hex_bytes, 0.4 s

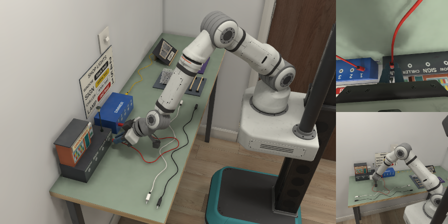R -187 920 945, -73 65 22, -29 0 -96, 10. Camera 971, 1 64 77, 100 -1 0

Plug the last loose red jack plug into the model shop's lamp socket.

7777FB8A2800800800FFF
